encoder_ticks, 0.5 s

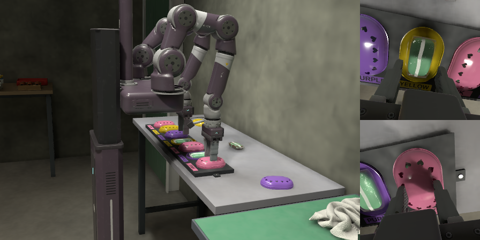R joints 5 16 71 106 -2 -14 -3, 236 -202 57, 1 1 -100, 0 -100 -1, 44. L joints -22 40 32 131 0 -23 22, 236 118 77, 0 0 -100, 0 -100 0, 55. Torso joints 802. Base. Camera -334 -1418 520, 33 92 -23, 94 -33 3
2103,2234,2853,3256,2031,1894,2013,44,1800,2502,2413,3537,2043,1787,2302,55,802,0,0,2048

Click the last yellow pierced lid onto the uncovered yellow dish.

2096,2259,2866,3230,2049,1882,2002,44,1802,2495,2406,3541,2043,1799,2300,55,800,0,0,2048
